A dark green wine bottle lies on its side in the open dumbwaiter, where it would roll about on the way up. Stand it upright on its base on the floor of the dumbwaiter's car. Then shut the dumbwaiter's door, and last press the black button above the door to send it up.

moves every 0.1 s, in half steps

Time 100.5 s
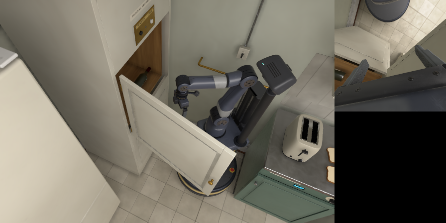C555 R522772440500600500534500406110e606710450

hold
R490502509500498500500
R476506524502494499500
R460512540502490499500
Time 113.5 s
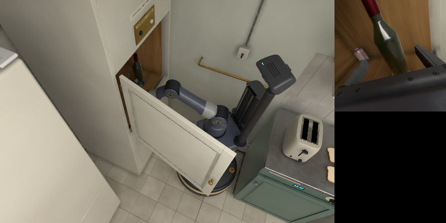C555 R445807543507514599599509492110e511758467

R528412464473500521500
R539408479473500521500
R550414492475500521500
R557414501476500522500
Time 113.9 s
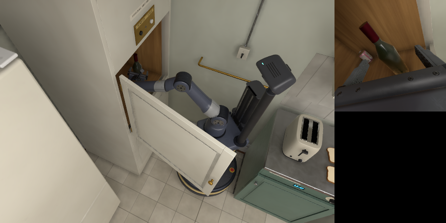C555 R454788539503534594597523489110e526737464

R561416506476500522500
R561420508478500522500
R566420508478500522500
R568422508480500521500
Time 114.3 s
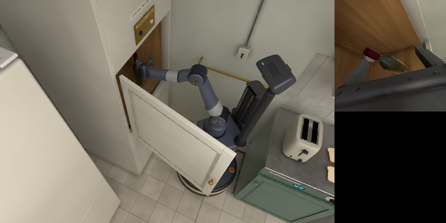C555 R467770541496549587592536484110e545722463

R569426507480500521460
R571430505481500521460
R575428503481498521460
R574430502481498521460
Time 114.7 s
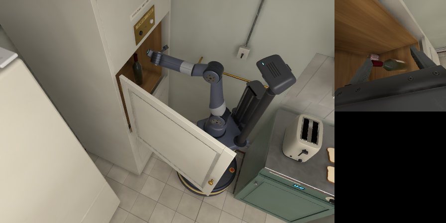C555 R483754542486560579586547479086e565713459

R573432500484498522460
R577434498485498524460
R578436496485498524460
R577436492486498523460
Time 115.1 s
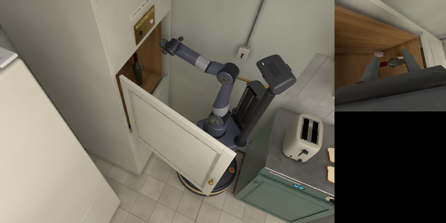C555 R499740542474565571576559474050e583709453

R578438488486498523460
R579438485486498523460
R574442483488498523464
R566448483492500520500
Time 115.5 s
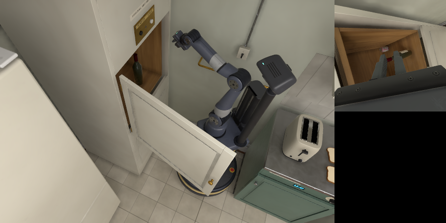C555 R516726539461566564565569469014e595709443

R554460485493500517500
R544466486494500514500
R528478489497500509500
R513490494
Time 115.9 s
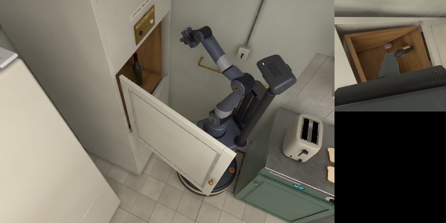C555 R524720537455564562559573466000e599710436

hold
hold
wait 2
R499502503
R499502504
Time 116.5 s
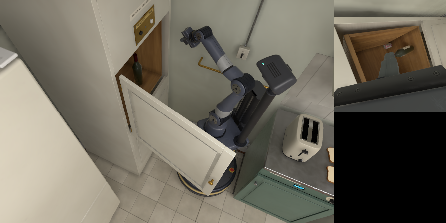C555 R524720537455564562559573466000e599710436

R499502503
hold
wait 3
R500506500
R500512500e500512500
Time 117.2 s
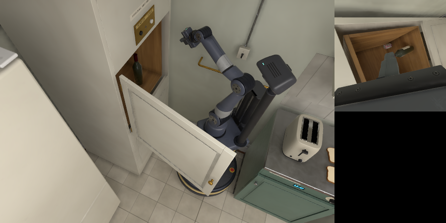C555 R524721537455564562559573466000e599710436

R498518501e499522503
R498524501e499528503
R500530500e498532501
R500536500e500538500
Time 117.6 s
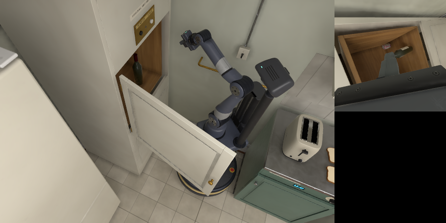C555 R524726537455564562559573466000e599716436

R500542500e500542500
R500548500e500542500
R500554500e501542497
R498546501e500540500
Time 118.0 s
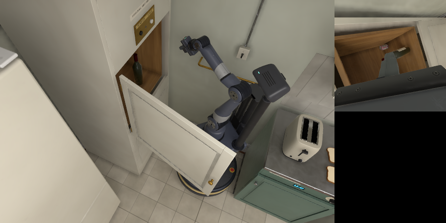C555 R524737537455565562559573466000e599725436

R498542501e500540500
R500540500e500540500
R500540500e500540500
R500536500e498540501
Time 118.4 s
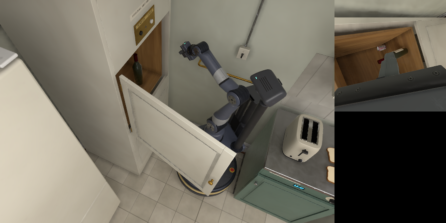C555 R524745537455564562559573466000e599734436

R500538500e500540500
R500538500e500540500
R500540500e500540500
R500540500e500540500
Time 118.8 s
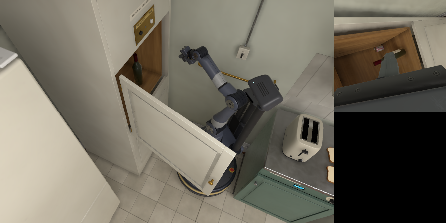C555 R524754537455564562559573466000e599742436

R498542501e500540500
R498540501e500540500
R500540500e500540500
R500540500e500540500
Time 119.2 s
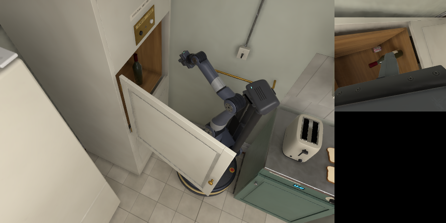C555 R524763537455564562559573466000e599751436

R500538500e500540500
R500538500e500540500
R500540500e500540500
R500540500e500540500
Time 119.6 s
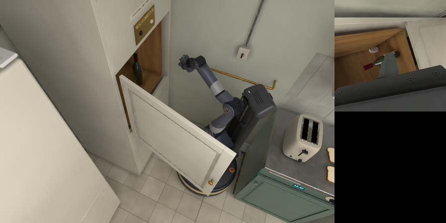C555 R524772537455564562559573466000e599760436

R500538500e500540500
R500538500e498540501
R498542501e500542500
R498540501e500542500
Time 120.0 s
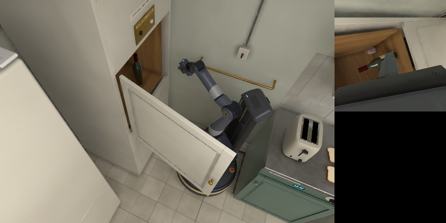C555 R524780537455564562559573466000e599769436

R500542500e500542500
R500540500e500542500
R500542500e500542500
R498542501e500542500
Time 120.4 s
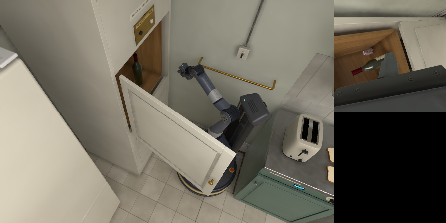C555 R524789537455564562559573466000e599778436

R500542500e500542500
R500540500e500542500
R500542500e500542500
R498542501e500542500
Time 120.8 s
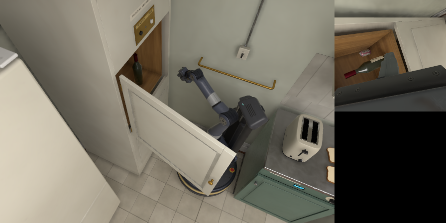C555 R524799537455564562559573466000e599787436

R500540500e500540500
R500540500e500540500
R500542500e500542500
R500542500e500542500
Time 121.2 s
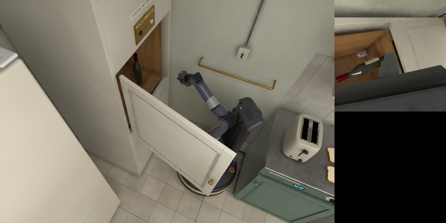C555 R524809537455564562559573466000e599796436

R500540500e500540500
R500538500e500540500
R498534501e499540503
R498530501e497540503
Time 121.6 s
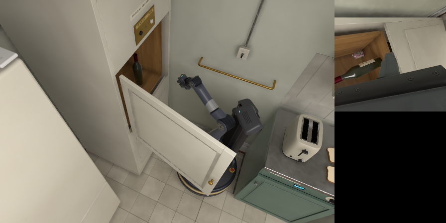C555 R524817537455564562559573466000e599805436

R500524500e499532503
R500516500e500520500
R500510500e500508500
hold
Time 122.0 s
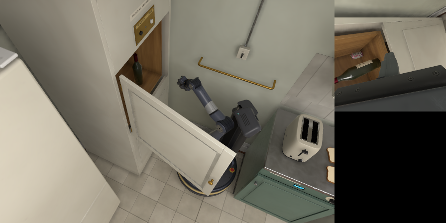C555 R524820537455564562559573466000e599810436

hold
R515490493497500505500
R533476485495500510500
R549464476495500516500
